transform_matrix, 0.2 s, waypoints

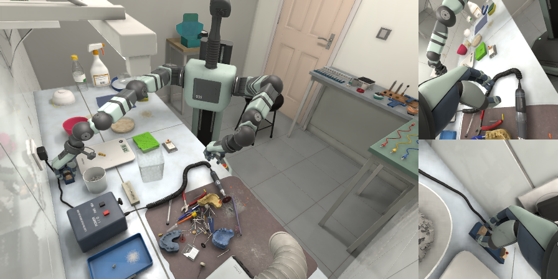R 706 -430 24, 0 1 -100, 70 -71 0, 11, tips 13 22 104, 13 55 106, 6 37 62, -8 34 55. L 554 112 114, 0 0 -100, 35 94 0, 24, tips 12 -21 105, 20 -58 105, 5 -58 105, -8 -34 55. Base. Camera 1197 128 728, -78 -6 -62, -16 98 11
right matrix: 0.714 0.700 0.000 0.706 0.700 -0.714 0.005 -0.430 0.003 -0.004 -1.000 0.024; gripper: 0.011; thumb: 0.013 0.022 0.104; index: 0.013 0.055 0.106; middle: 0.006 0.037 0.062; ring: -0.008 0.034 0.055
left matrix: -0.938 0.347 -0.002 0.554 0.347 0.938 -0.004 0.112 0.000 -0.004 -1.000 0.114; gripper: 0.024; thumb: 0.012 -0.021 0.105; index: 0.020 -0.058 0.105; middle: 0.005 -0.058 0.105; ring: -0.008 -0.034 0.055
base: 0.000 0.000 0.000

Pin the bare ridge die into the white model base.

right matrix: 0.714 0.700 -0.001 0.706 0.700 -0.714 0.005 -0.430 0.003 -0.004 -1.000 0.024; gripper: 0.009; thumb: 0.013 0.021 0.104; index: 0.013 0.053 0.106; middle: 0.005 0.037 0.062
